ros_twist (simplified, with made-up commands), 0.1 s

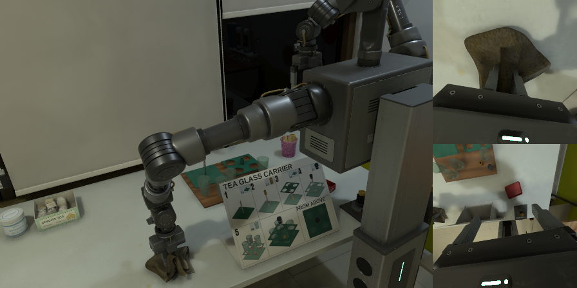R 379 -77 491, 0 1 -100, 0 -100 -1, 110. L 268 611 27, 3 0 -100, 3 -100 0, 25. Base. Camera -622 857 913, 80 -41 -44, -49 -87 -7

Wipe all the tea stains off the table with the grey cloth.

right_twist: {linear: {x: -0.004, y: -0.006, z: 0.001}, angular: {x: 0.02, y: -0.01, z: 0.00}}
right_gripper: {position: 0.110}
left_twist: {linear: {x: -0.086, y: 0.221, z: -0.001}, angular: {x: 0.00, y: 0.00, z: 0.00}}
left_gripper: {position: 0.015}
cmd_vel: {linear: {x: -0.001, y: 0.000}, angular: {z: 0.01}}
